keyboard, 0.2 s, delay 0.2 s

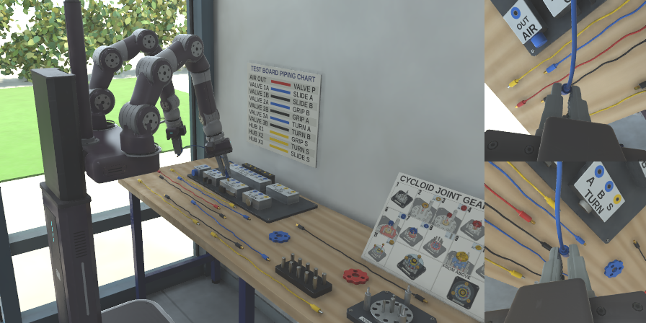R -58 612 1728, 28 96 -4, 96 -28 2, 12. L -276 613 2007, 10 98 18, -19 20 -96, 12. Base. Camera 1517, 0 31 95, 100 -1 0

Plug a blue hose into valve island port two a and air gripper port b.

R> a3 f4 w49 i8 j3 x11 L> d16 f1 s4 k2 q3 l7 x11
